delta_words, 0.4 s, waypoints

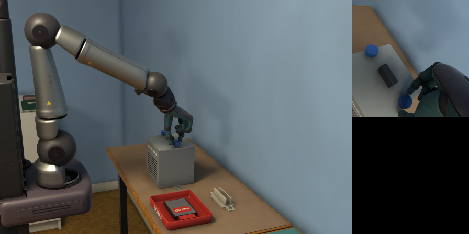R 6 483 1333, -1 100 0, 68 1 73, 18, tips 15 23 124, 15 70 126, 6 43 74, -10 40 66, -21 39 59. Camera 1493, 0 29 96, 100 -1 0

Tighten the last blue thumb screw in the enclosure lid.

R right 2 away 1 ccw 56 tipright 1 open 1t500500500i500500500m500500500l501500499
